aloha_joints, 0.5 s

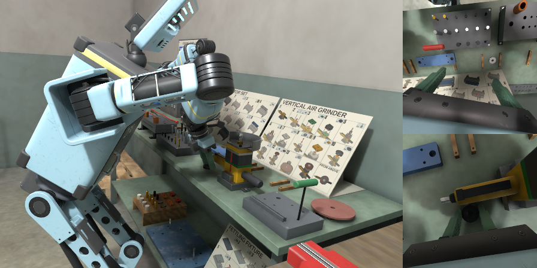R joints 138 13 -115 126 -111 61 89, 395 11 35, 33 19 -93, 51 -86 1, 38. L joints 152 79 -88 122 -65 115 -119, 347 386 255, 2 1 -100, -21 98 0, 106. Torso joints 388. Base. Camera 379 -1048 407, -2 97 -24, 100 3 7
[2.648, 1.378, -1.537, 2.130, -1.141, 2.005, -2.081, 0.96, 2.404, 0.219, -2.006, 2.197, -1.932, 1.056, 1.560, 0.34, 0.388, 0.000, 0.000, 0.000]

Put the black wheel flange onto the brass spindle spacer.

[2.651, 1.377, -1.534, 2.128, -1.139, 2.008, -2.081, 0.96, 2.551, 0.303, -1.896, 2.201, -1.692, 1.087, 1.409, 0.26, 0.386, 0.000, 0.000, 0.000]
